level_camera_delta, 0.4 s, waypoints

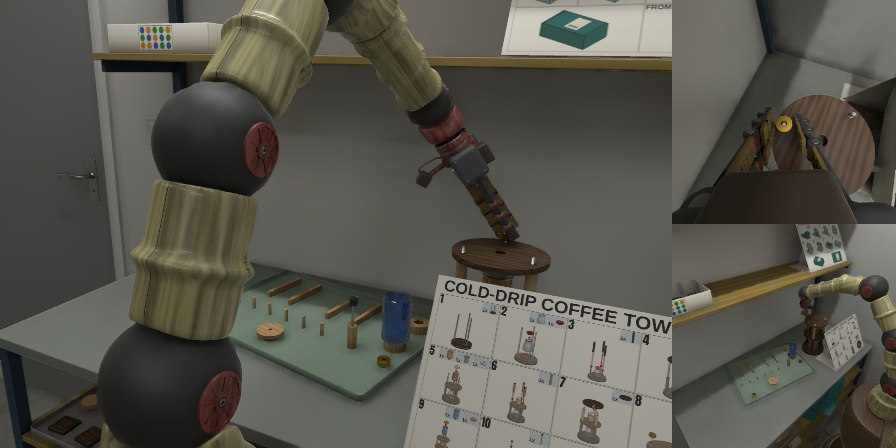R 328 280 960, 59 81 -1, -3 1 -100, 32. Base. Camera 1397, 1 28 96, 100 -2 0

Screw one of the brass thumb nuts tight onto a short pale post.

R500499499500465500508 B500500500
